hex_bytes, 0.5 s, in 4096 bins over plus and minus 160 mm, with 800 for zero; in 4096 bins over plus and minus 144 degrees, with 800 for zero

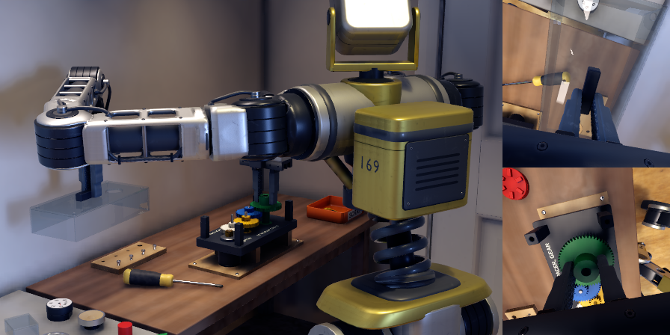R 32 476 1678, 0 100 0, 84 0 -54, 29. L -310 395 1445, 0 100 0, -88 0 48, 13. Base. Camera 600, 0 24 97, 100 0 0

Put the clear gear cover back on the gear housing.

80480880E800800800958800800800800800800FFF800800800
